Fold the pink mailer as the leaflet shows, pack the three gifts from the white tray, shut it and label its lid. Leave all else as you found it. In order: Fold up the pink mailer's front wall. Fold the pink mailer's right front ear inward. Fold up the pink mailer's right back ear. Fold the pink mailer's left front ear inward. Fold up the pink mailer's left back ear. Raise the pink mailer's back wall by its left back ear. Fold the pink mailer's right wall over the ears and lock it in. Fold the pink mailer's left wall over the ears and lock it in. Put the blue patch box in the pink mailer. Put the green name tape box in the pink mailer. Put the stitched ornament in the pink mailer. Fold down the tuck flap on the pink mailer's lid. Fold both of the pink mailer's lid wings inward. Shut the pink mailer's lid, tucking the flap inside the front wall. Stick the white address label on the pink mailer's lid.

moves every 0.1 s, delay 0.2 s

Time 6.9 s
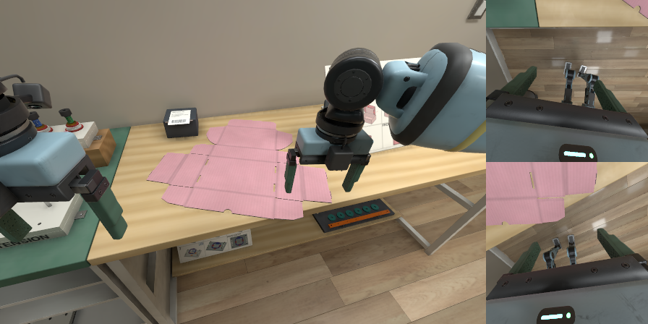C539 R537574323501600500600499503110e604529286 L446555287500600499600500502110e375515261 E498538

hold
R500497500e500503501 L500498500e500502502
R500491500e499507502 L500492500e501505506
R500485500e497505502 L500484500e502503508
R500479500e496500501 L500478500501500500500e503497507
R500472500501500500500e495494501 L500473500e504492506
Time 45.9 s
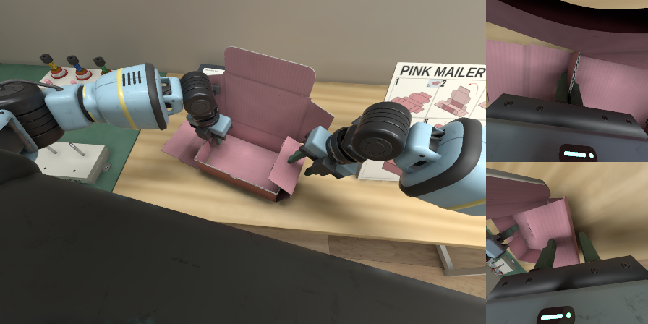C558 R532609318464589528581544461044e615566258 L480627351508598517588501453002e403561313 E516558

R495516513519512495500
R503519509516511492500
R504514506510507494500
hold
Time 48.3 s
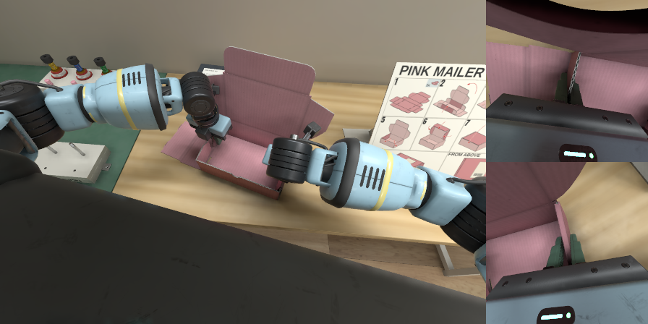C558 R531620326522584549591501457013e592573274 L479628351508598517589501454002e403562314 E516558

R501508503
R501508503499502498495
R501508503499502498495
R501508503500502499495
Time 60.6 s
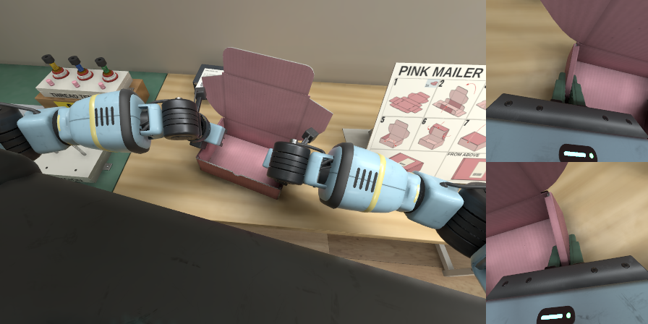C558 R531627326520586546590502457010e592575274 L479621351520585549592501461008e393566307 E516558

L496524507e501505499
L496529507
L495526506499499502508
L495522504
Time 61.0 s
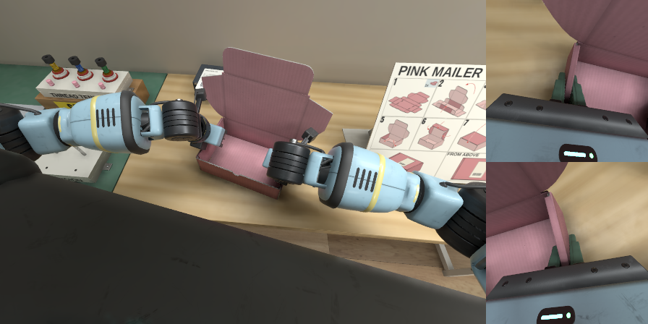C558 R531627326520586546590502457010e592575274 L479623351521584549592500460010e392567307 E516558

L495524505
hold
L496520505501499500500
L496520506
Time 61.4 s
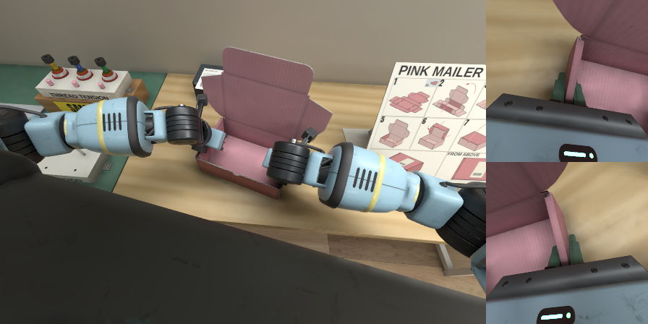C558 R531627326520586546590502457010e591575274 L479627351520586548592501460010e393568307 E516558

hold
R504516502 L496519506
R503512502502500498500 L497515505
R501508502 L497511504501499500500
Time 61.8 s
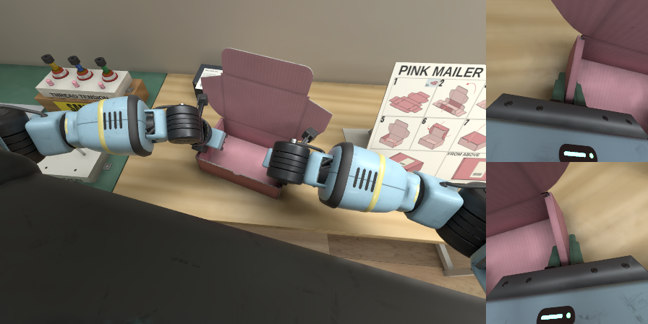C558 R531626327520586546590502457010e591575274 L479627351520586547592500460010e394568307 E516558

R500504502501500499500 L498507504500499501500
R500500503501499500500 L499503502
R504500503501496500500 L502502494501494500500
R510500501501492499500 L505502483501489500500
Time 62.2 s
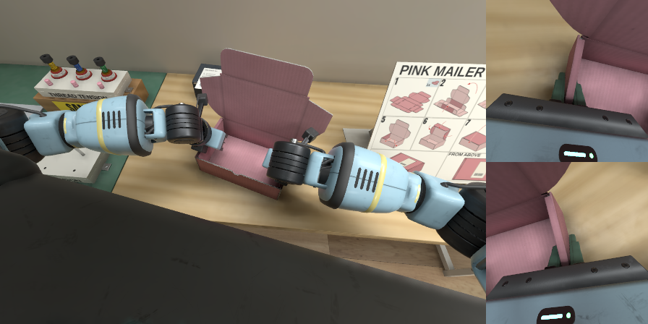C558 R531626325520587546590502457011e592575273 L479627350519587546592501460010e393567306 E516558

R515501499501489499500 L508503474501486500500
R516501499501487500500 L510503472501486500500e517513503
R516501499501486500500 L510504472501486500500e520513503
R516501500500486500500 L510504472500486500500
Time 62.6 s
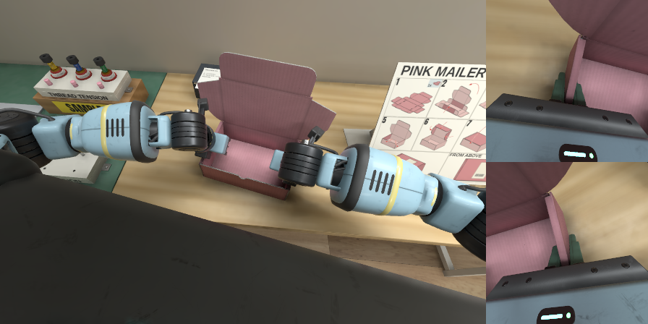C558 R534626325515586548595502468010e598573270 L480627344513587548596501472010e396571306 E516558

R513501499500487500500 L509505474500487500500
R511501499501490500500e515492491 L508504478501490500500
R506501500501495500500 L504504487501494500500
hold
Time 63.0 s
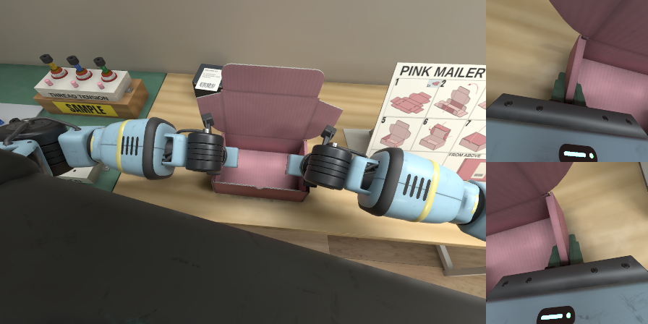C558 R541626325504587550599502488010e608570264 L485627333503587550600501492010e405576307 E516558

hold
hold
R500500503501501500522 L499503499501500501522
R499498504 L499502499
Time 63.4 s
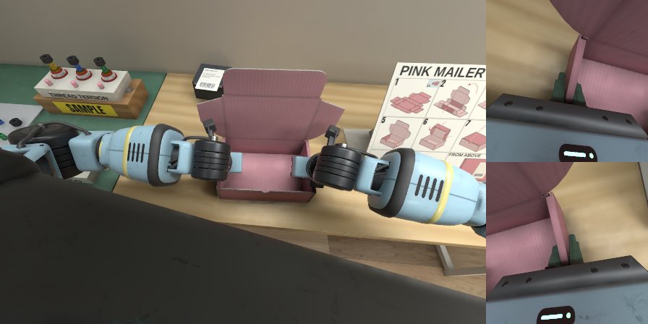C558 R542626325502586550600502493010e610568263 L486627329501587550600501497010e407578307 E516558

L499501500
R499500501
R500501500
R500501500
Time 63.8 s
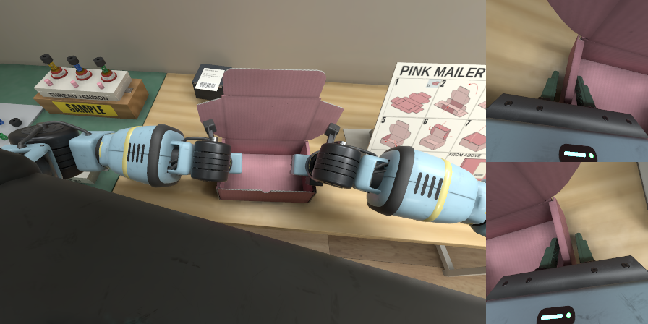C558 R542625326502586551600502493032e609568264 L486627329501587550600501497032e407578307 E516558

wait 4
R499500498
hold
hold
hold
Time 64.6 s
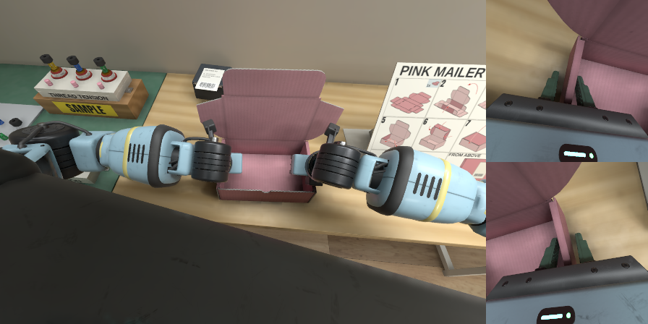C558 R542625326502586551600502492032e609568264 L485627329500586550600502497032e407578307 E516558

R503491494499499499500 L499491494500500500500
R505479487497499499500 L499478488498500500500
R503464483495498499500 L500463484496500500500
R502455481492498500500e509472504 L499455481493500500500e505482512
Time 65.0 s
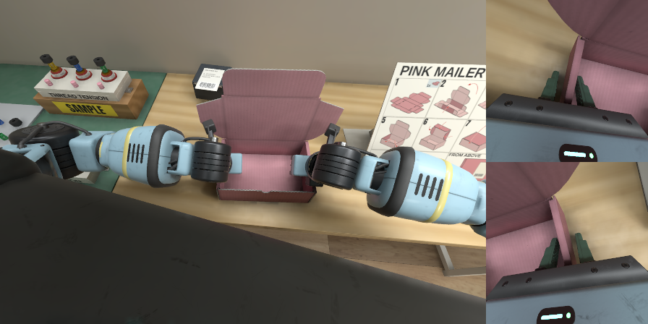C558 R542624325502586550600502493032e610567263 L485625328500587550600502497032e407578307 E516558

R505452477490500501500e510469502 L492452480491500500500e499467516
R512454473488504502500e513472496 L482454481490500501500e488452515
R521457468487509503500e518476488 L467462487490502502500e466447504
R529461465488513504500e523478480 L453473495490505502500e447457487
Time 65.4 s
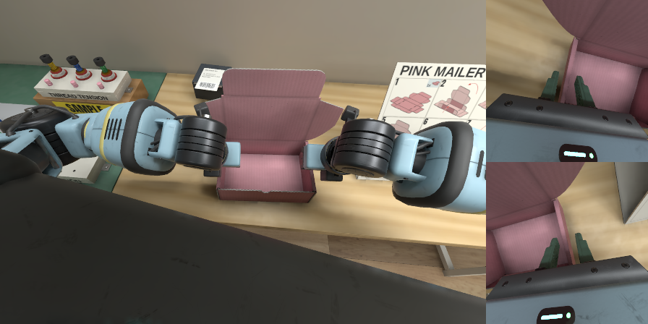C558 R544606317501591541600501494032e614557264 L484607320501591542600501497032e408570312 E516558

R536467462489516504500e527481471 L443484504491508502500e436471470
R540472462490517504500e528484464 L441492511492509503500e437478460
R542475462491518503500e527485459 L443495513492510503500
R543477462491519503500e525485456 L447496513493509503500
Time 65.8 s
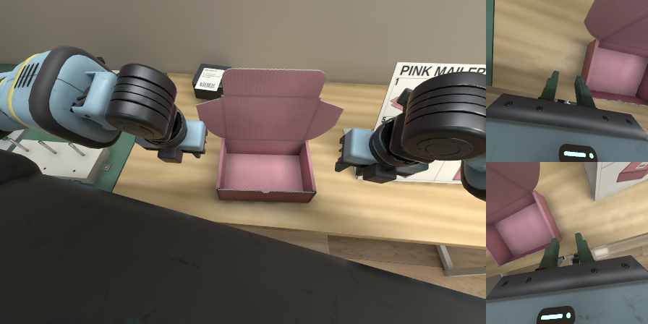C558 R556589302502597525597504477032e624547255 L466595318501596529599502490032e388552307 E516558

R543477461491519503500e523486452 L457497510494507503500
R542477461492518502500e519486450 L471498507496505502500
R542477463492518502500 L485498504
R539479465492517503500
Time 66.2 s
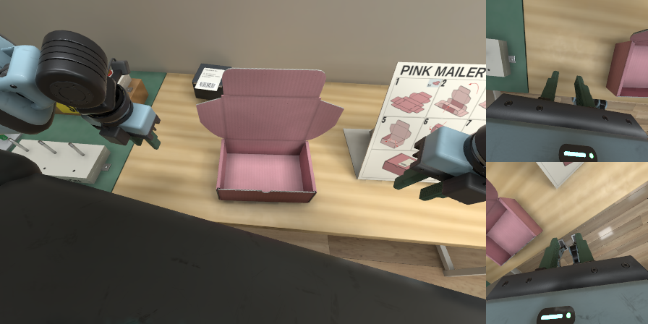C558 R574579286502599512587504451032e635541236 L443593323500598518597504477032e369544290 E516558

R531483472494514502500
R522488481496510501500
R511494491497505501500
hold
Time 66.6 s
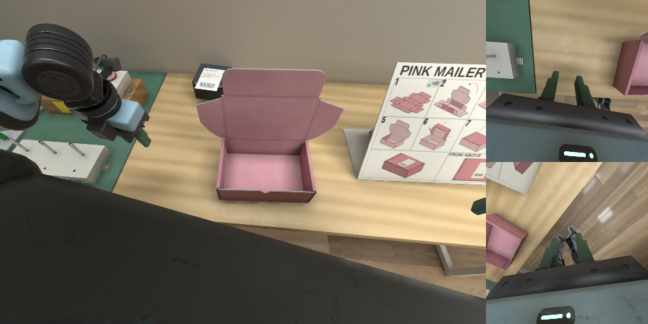C558 R590570272501600502573501432032e640537216 L439593324500599517597504475032e367543287 E516558

hold
R500500500
hold
hold
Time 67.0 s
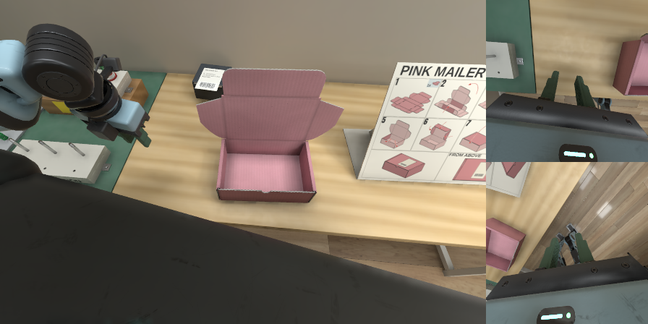C558 R593568269500600500570500429032e640536213 L439593324500599517597505475032e367543287 E516558

hold
R501500501 L500500499
hold
R500500500
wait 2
R500497500 L500496500
R500489500501500499500e499497501 L500488501501501500500e502499499
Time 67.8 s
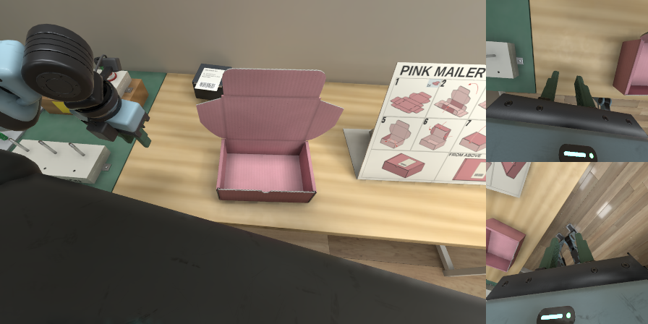C558 R593568269500600500570500429032e640536213 L439593324500599517597505475032e367543287 E516558

R500479499e498491501 L500478501e503495497
R500473499501500500500e496486501 L500472501501500500500e503489496
R500472500501500500500e496486502 L500471500e504488497
R500474500e495486502 L500475500501500500500e504489496
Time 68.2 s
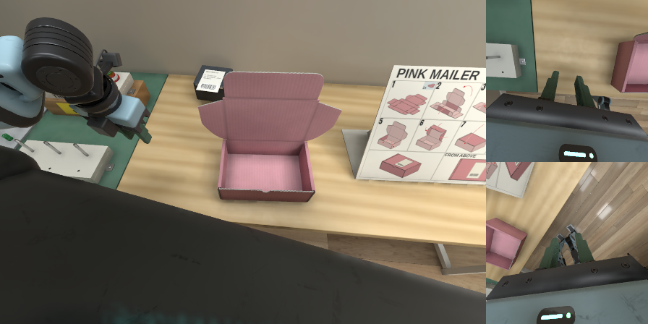C558 R593567271501600501570500429032e640539216 L440591327500598518596505474032e368547289 E516558

R500480500e495486500 L500481500500500500500e504489495
R500486500499500500500e494488498 L499486500e505491494
R500494501498500500500e493492497 L500494499498500501500e506496493
R500501501498500501500e495500500 L500502499e505503496
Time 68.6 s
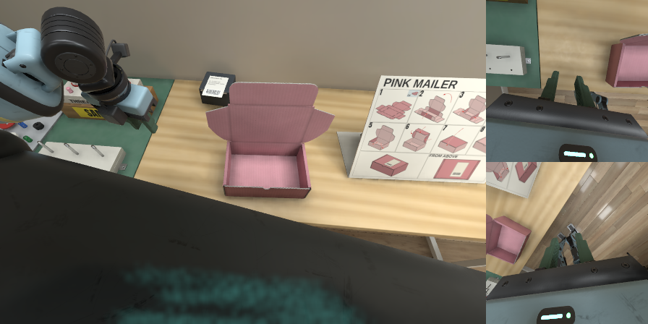C558 R595567279501600502570501429032e640543223 L442591334500598519597505474032e372553295 E516558

R500504501
R500504500499500500500 L500504499
hold
hold
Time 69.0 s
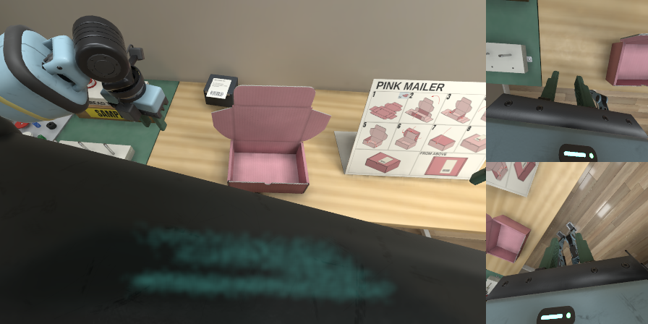C558 R597573285500600499570500429032e640549229 L444598340499599516596505474032e375559299 E516558

B500500501
B500498503
B499496506
B499493509
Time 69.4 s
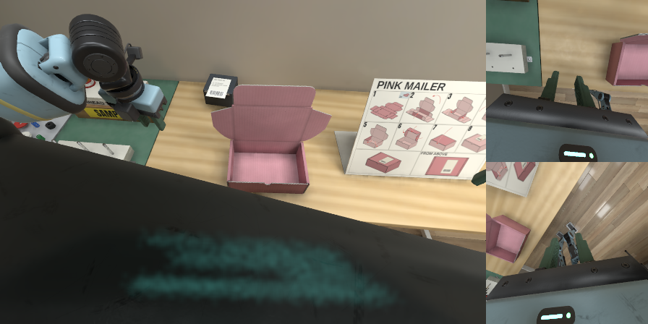C558 R597572285500600500570500429032e640548229 L444596340499598517596505474032e375558299 E516558

B498490512
B498487515
B498485518
B497483522
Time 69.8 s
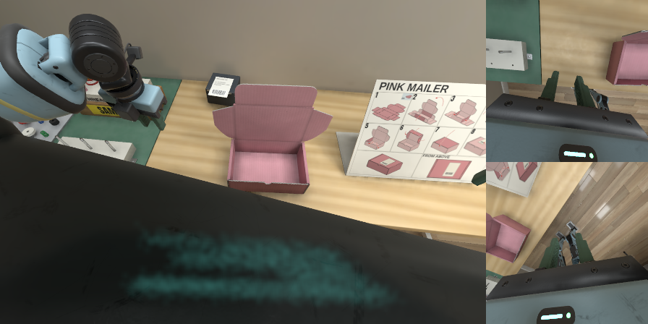C558 R597572285500600500570499429032e640548229 L444596340500598517596505474032e375558298 E516558

B497480525
B497478527
B497476530
B496473533
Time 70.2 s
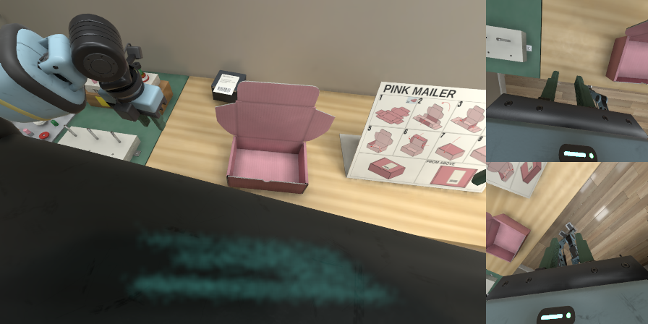C558 R597572285500600500570499429032e640548229 L444596340500598517596505474032e375558298 E516558

B496471535
B496470537
B495468540
B495466542
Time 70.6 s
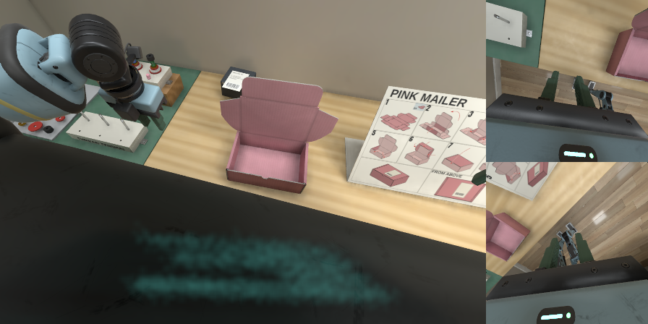C558 R597572285500600500570499429032e640548229 L444596340500598517596505474032e375558298 E516558

B495465543
B495464545
B495462546
B495461548
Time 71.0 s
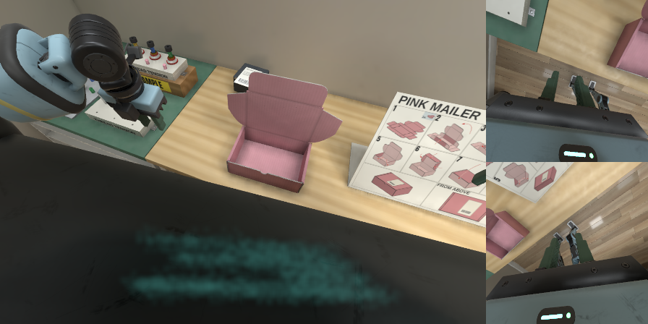C558 R597572285500600500570500429032e640548229 L444596340500598517596505474032e375558299 E516558

B495461548
B495460549
B495460550
B495460551
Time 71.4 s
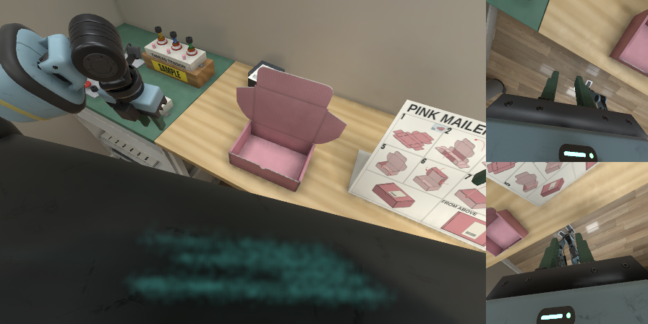C558 R597572285500600500570500429032e640548229 L444596340500598517596505474032e375558299 E516558

B495459550
B495459549
B495460550
B495460550
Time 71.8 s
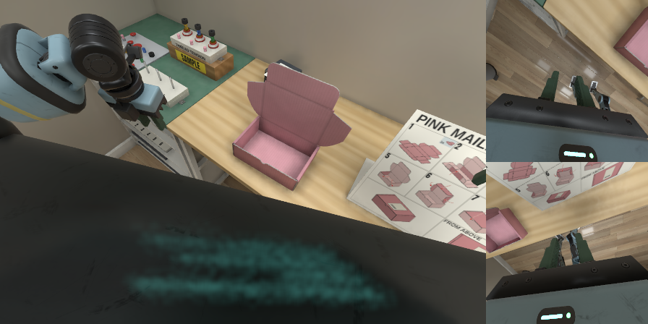C558 R597572285500600500570499429032e640548229 L444596340500598517596505474032e375558299 E516558

B495461549
B495461547
B495462546
B495463545
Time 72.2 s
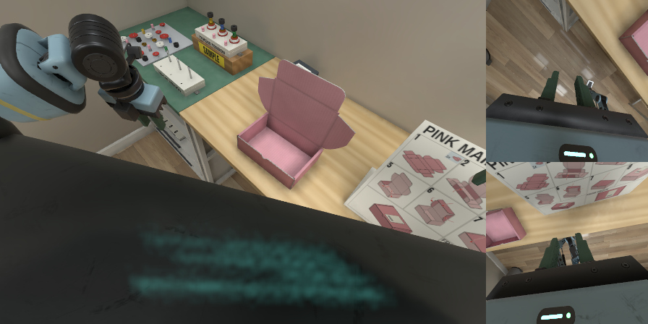C558 R597572285500600500570500429032e640548229 L444596340500598517596505474032e375558299 E516558

B495465544
B495467542
B496468540
B496469538
